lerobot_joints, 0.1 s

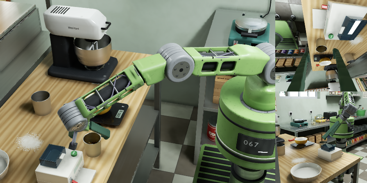R joints 52 70 43 -34 87 -55, 356 -646 151, -61 -13 -78, 20 -98 0, 115. Torso joints 121. Camera 1531 -80 1276, -78 -24 -58, -28 96 -2
{"j1.pos": 51.5, "j2.pos": 69.7, "j3.pos": 43.3, "j4.pos": -34.0, "j5.pos": 87.5, "j6.pos": -55.4, "grip.pos": 82, "t1.pos": 121.3}

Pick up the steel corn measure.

{"j1.pos": 50.9, "j2.pos": 73.8, "j3.pos": 40.0, "j4.pos": -36.5, "j5.pos": 88.2, "j6.pos": -55.0, "grip.pos": 82, "t1.pos": 121.3}
